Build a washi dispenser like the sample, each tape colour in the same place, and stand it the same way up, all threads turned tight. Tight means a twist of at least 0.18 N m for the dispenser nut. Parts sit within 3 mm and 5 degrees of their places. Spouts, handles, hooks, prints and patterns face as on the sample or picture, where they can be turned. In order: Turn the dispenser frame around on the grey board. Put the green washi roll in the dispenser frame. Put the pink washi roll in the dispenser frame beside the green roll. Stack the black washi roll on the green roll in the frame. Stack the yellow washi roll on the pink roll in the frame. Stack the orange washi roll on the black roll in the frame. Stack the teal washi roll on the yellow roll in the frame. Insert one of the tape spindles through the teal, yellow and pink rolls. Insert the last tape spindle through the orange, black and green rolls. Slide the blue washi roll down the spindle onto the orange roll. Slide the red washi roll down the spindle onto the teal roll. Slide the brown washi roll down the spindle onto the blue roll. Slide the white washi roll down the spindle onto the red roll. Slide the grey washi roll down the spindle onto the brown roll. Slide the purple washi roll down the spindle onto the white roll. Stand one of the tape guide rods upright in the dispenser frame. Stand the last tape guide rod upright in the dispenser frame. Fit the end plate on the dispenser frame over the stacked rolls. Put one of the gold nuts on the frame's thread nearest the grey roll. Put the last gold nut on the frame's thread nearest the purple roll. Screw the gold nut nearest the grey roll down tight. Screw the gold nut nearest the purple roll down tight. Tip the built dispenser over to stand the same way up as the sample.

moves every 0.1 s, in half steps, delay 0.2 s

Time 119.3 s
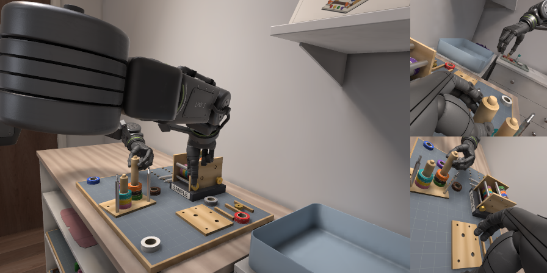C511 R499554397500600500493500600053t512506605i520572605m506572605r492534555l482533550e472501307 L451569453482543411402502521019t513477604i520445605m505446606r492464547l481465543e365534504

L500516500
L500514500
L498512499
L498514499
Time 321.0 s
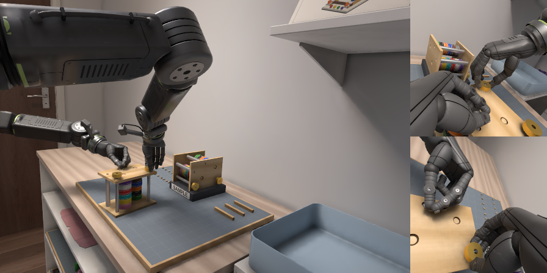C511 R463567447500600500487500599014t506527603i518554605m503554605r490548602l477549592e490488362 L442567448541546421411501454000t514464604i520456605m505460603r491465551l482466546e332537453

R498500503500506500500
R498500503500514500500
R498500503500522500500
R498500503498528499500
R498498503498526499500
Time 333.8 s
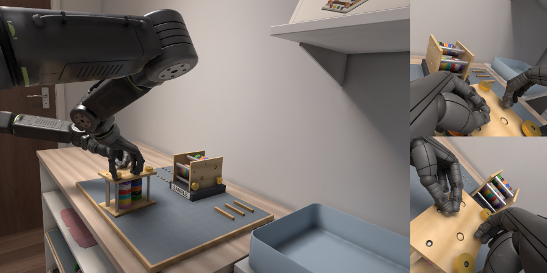C511 R448566431501600500568500574052t505504604i518569605m503569605r489569602l477570592e483488370 L442567448541546421411501454000t514464604i520456605m505460603r491465551l482466546e332537453

R514500532t508506501
R526500526t505509500
R533500512t502510500
R536502499t499508500
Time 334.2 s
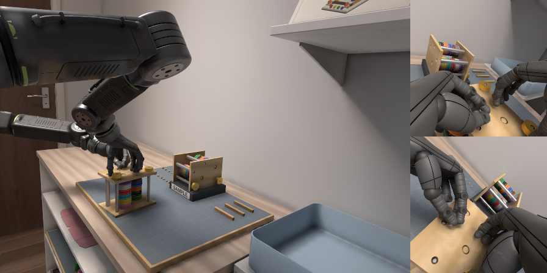C511 R449566436501600500568500573051t517505605i518569605m503569605r489569602l477570592e481488372 L441567448541546421411501454000t514464604i520456605m506459603r491465551l482466546e332537453

R529502484t497505500
R522502476t496503500
R510500470t495500500
R498500469t495498500
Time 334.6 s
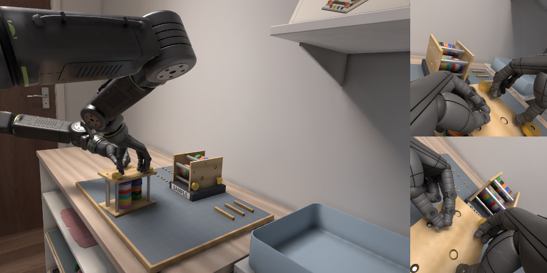C511 R453566435500600500568500573042t517514604i518569605m503569605r489569602l477570592e484488369 L442567448541546421411501454000t514464604i520456605m505460603r491465551l482466546e332537453

R486500472t495495500
R476502478t496493500e499494502
R468502489t498490501e488496513
R464502499t500489501
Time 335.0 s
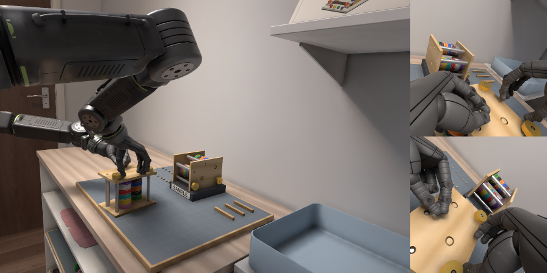C511 R453566431501600500568500573038t510518604i518569605m503569605r489569602l477570592e486487368 L442567448541546421411501454000t514464604i520456605m505460603r491465551l482466546e332537453

R465502504t503489501
R468500504t507492500
R475500494t508497500
R481500481t504502500
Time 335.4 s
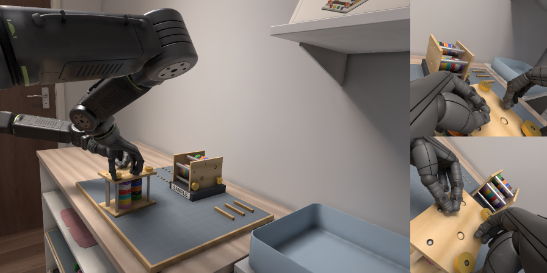C511 R447566430501600500568500573050t509505604i518569605m503569605r489569602l477570592e483487370 L442567448541546421411501454000t514464604i520456605m505460603r491465551l482466546e332537453

R487502481t501504500
Rt500504500
Rt499503500
hold
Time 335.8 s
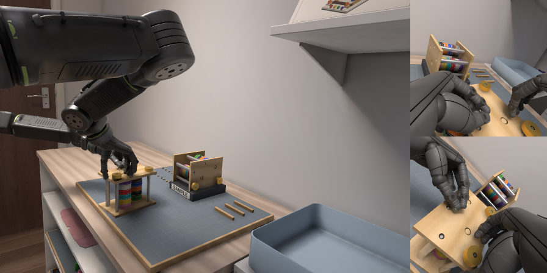C511 R445566428501600500568500573048t513508604i518569605m503569605r489569602l477570592e483488371 L442567448541546421411501454000t514464604i520456605m505460603r491465551l482466546e332537453

R501500498
hold
R508498503
R517498510500500503500
R519498521
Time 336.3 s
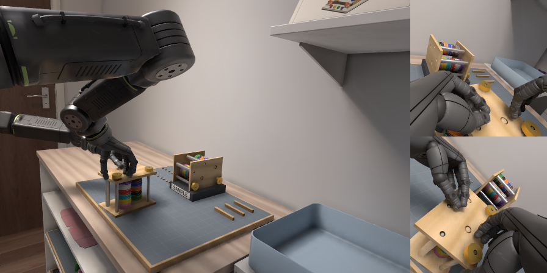C511 R445566428501600500568500573046t512510604i518569605m503569605r489569602l477570592e483488371 L442567448541546421411501454000t514464604i520456605m505460603r491465551l482466546e332537453

R511500533
R503500540e487502515
R502500541e481500519
R510500537t502505500
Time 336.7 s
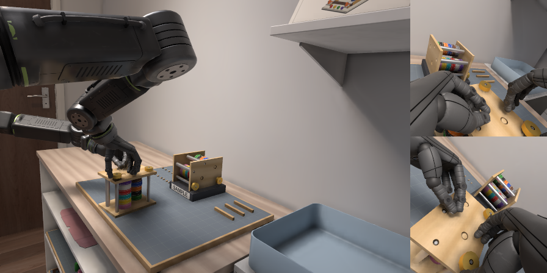C511 R447566432499600500568501573050t511506604i518569605m503569605r489569602l477570592e483488371 L442567448541546421411501454000t514464604i520456605m505460603r491465551l482466546e332537453

R522500528t503508500
R531500518t501510500
R536500504t499510500
R536502491t497508500
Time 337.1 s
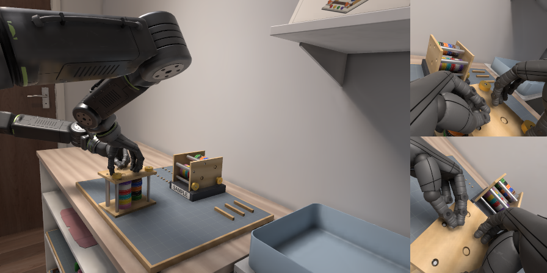C511 R449566437499600500568501573049t516507604i518569605m503569605r489569602l477570592e482488372 L441567448541546421411501454000t514464604i520456605m506459603r491465551l482466546e332537453

R530502480t495505500
R518502471t494502500
R506502467t495500500
R492500470t499496500
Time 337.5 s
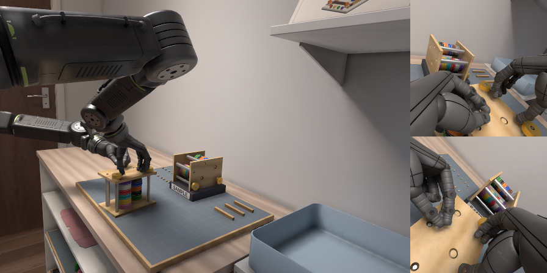C511 R453566435499600500568500573041t513515604i518569605m503569605r489569602l477570592e485488368 L442567448541546421411501454000t514464604i520456605m505460603r491465551l482466546e332537453

R482500474t500493500
R472500484t501493500e490494510
R466502495t502491500
R467502508t504491501
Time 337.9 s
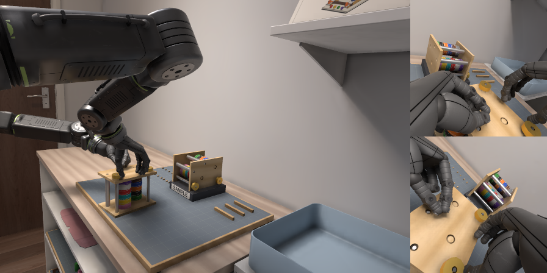C511 R452566430499600500568500573040t509516604i518569605m503569605r489569602l477570592e486488367 L442567448541546421411501454000t514464604i520456605m505460603r491465551l482466546e332537453

R470500520t507492501
R480500530t509496501
R494500535t509500500
R507500535t507504500
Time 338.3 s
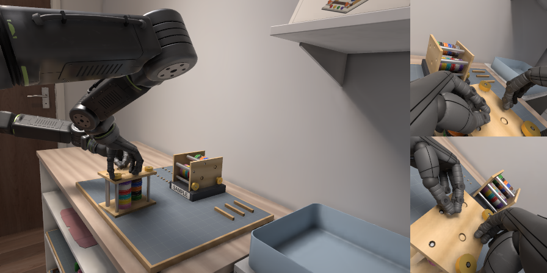C511 R447566432500600500568500574053t510503604i518569605m503569605r489569602l477570592e483488371 L442567448541546421411501454000t514464604i520456605m505460603r491465551l482466546e332537453

R520502527t503506500
R528500516t500506500
R534500505t498505500
R531500491t496504500
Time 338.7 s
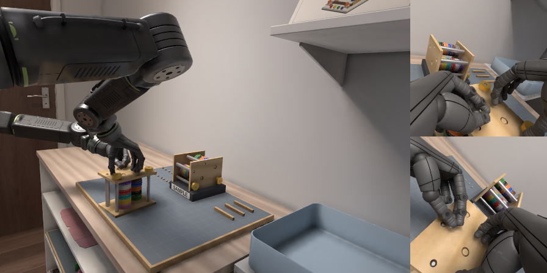C511 R449566437499600500568501573049t518507604i518569605m503569605r489569602l477570592e482489372 L442567448541546421411501454000t514464604i520456605m505460603r491465551l482466546e332537453

R527502480t493503500
R518502471t491502500e514488481
R507502466t490499500e512490484
R492502467t492496500
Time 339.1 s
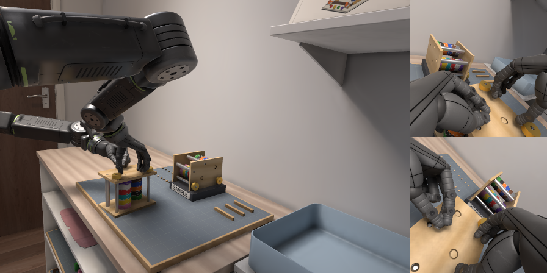C511 R453566435499600500568500573041t517515604i518569605m503569605r489569602l477570592e485488369 L442567448541546421411501454000t514464604i520456605m505460603r491465551l482466546e332537453

R481502471t494493500
R473500483t497492500
R466502495t500491501
R467500508t502493501
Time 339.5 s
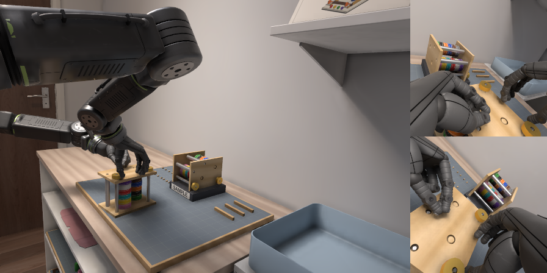C511 R452566430499600500568500573043t507513604i518569605m503569605r489569602l477570592e486487368 L442567448541546421411501454000t514464604i520456605m505460603r491465551l482466546e332537453

R473500520t505495501
R482500529t507498501
R495500534t509501500
R508500533t509505500
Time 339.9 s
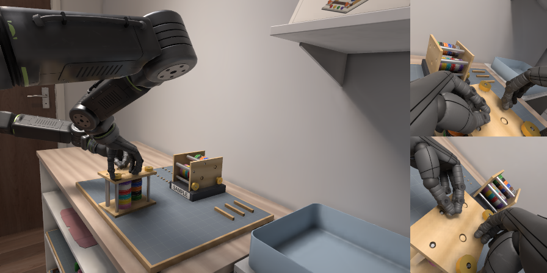C511 R447566432500600500568500573053t506503604i518569605m503569605r489569602l477570592e483488371 L442567448541546421411501454000t514464604i520456605m505460603r491465551l482466546e332537453

R522502528t507508500
R529502518t504510500e504494495
R535502506t500511500e512496487
R533500492e516492482
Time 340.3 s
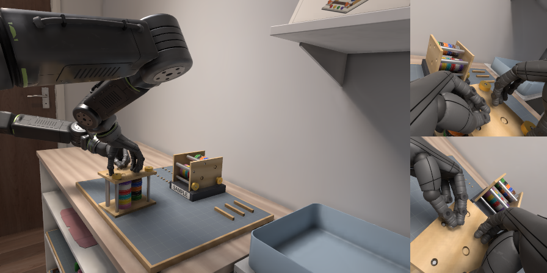C511 R449566437499600500568501573049t517506604i518569605m503569605r489569602l477570592e482489372 L442567448541546421411501454000t514464604i520456605m506460603r491465551l482466546e332537453

R527500480t495505500
R518500471t493503500
R507500466t493500500
R494502468t495498500
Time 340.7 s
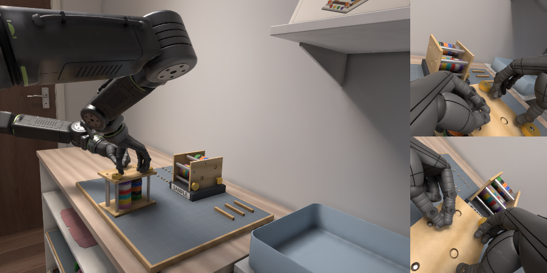C511 R453566435499600500568500573041t515515604i518569605m503569605r489569602l477570592e485488369 L442567448541546421411501454000t514464604i520456605m505460603r491465551l482466546e332537453

R482502474t495494500e497488500
R472500484t498494501e486486512
R465500497t500492501e476486522
R469500509t503493501e479496522
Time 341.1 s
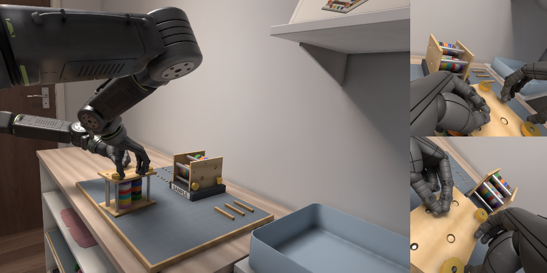C511 R452566430500600500568500573042t508514604i518569605m503569605r489569602l477570592e485487368 L442567448541546421411501454000t514464604i520456605m505460603r491465551l482466546e332537453

R470502520t506491501e477502525
R479500529t510491501
R490500535t513493501
R501500536t516497501 Lm500498503
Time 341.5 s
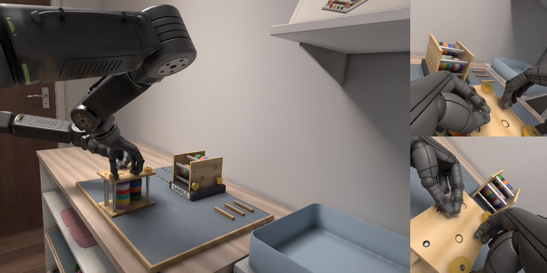C511 R448566432500600500568500574047t502509604i518569605m503569605r489569602l477570592e482486371 L442567448541546421411501454000t514464604i520456605m505462602r491465551l482466546e332537453

R514502532t520501501
R522502524t522505501
R528504513t525509501
R526504499t525508501
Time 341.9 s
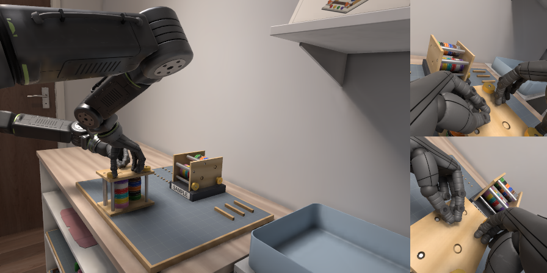C511 R450566436499600499567501574053t502503603i518569605m503569605r489569602l477570592e482486371 L442567448541546422411501454000t514464604i520456605m505464601r491465551l482466546e332536453

R521502485t520506500
R513500475t498502500e512490484
R505500469t489500501e507482487
R494502471t488499501e498480496
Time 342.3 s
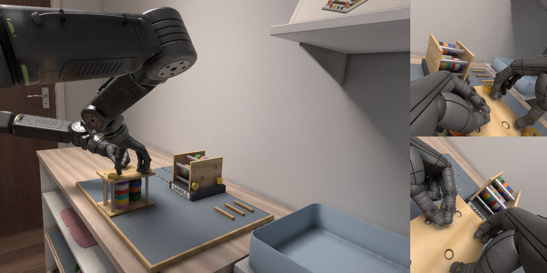C511 R453566434499600500568500574044t525511604i518569605m503569605r489569602l477570592e484487369 L441567448541546421411501454000t514464604i520456605m505462602r491465551l482466546e332537453

R483500475t493499500
R473500486
R468502496
R468502504
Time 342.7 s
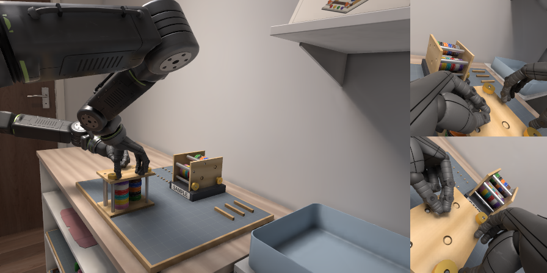C511 R451566430500600500568500573046t513510604i518569605m503569605r489569602l477570592e484484369 L442567448541546421411501454000t514464604i520456605m505462602r491465551l482466546e332537453

R469502505
R472500497t505497501
R473498486t508496501
R479498482t510497501
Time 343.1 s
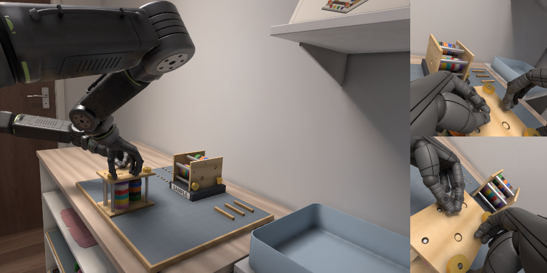C511 R447567430500600500568500574045t505511604i518569605m503569605r489569602l477570592e482485371 L442567448541546421411501454000t514464604i520456605m505463602r491465551l482466546e332537453

R488498486t509499500
Rt503501500
Rt499501500
Rt497501500
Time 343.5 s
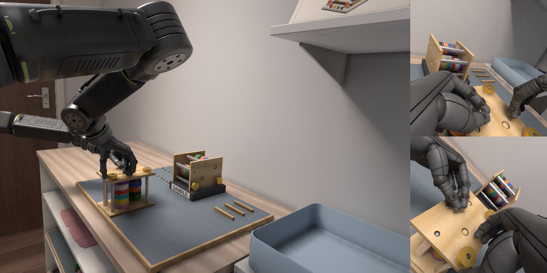C511 R444566428500600500568500573047t516509604i518569605m503569605r489569602l477570592e481484371 L442567448541546421411501454000t514464604i520456605m505462602r491465551l482466546e332537453

hold
hold
R501502506
R502504514498500499500
R498504526
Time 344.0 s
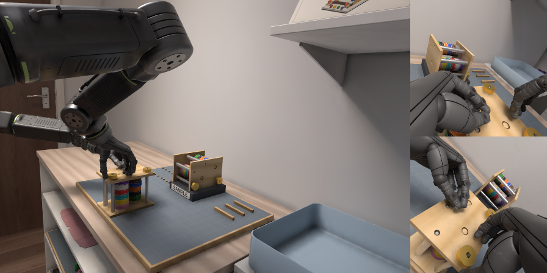C511 R444566428499600500568500573047t513509604i518569605m503569605r489569602l477570592e482484371 L442567448541546421411501454000t514464604i520456605m505462602r491465551l482466546e332537453

R494504535
R496502539t500501500e481502519
R503500540
R515500533t502507500
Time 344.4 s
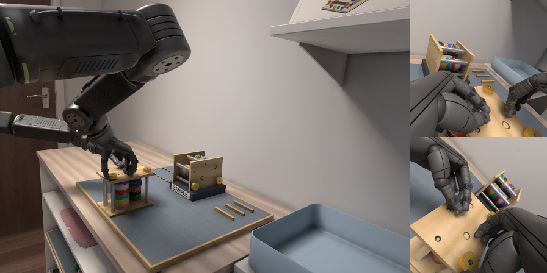C511 R444567431500600499568501573050t511506604i518569605m503569605r489569602l477570592e479486374 L442567448541546421411501454000t514464604i520456605m505462602r491465551l482466546e332537453

R527500524t502509500
R535500513t501511500
R539500501t498511500
R533502485t496507500
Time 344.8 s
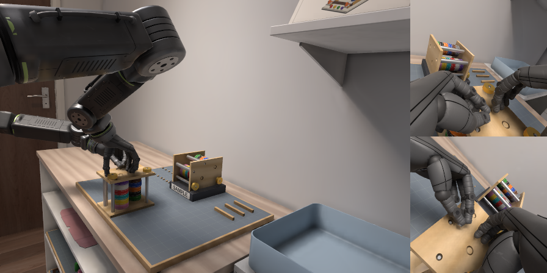C511 R446567436500600499568501573049t516507604i518569605m503569605r489569602l477570592e479486374 L441567448541546421411501454000t514464604i520456605m505462602r491465551l482466546e332537453

R523500475t495504500
R511500468t496500500
R498500469t499496500
R487502473t500494500e504492495
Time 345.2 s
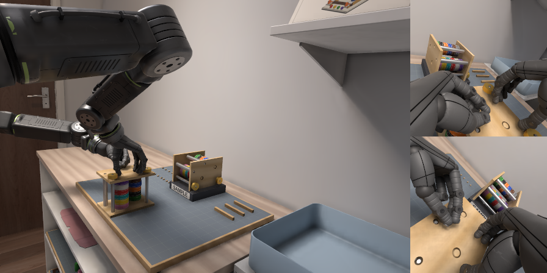C511 R451567434500600499568500573040t513516604i518569605m503569605r489569602l477570592e482485371 L442567448541546421411501454000t514464604i520456605m505462602r491465551l482466546e332537453

R476502478t501492500e494494505
R468502489t502491500e484496515
R464502499t503488501
R463502503500500500500t504485501
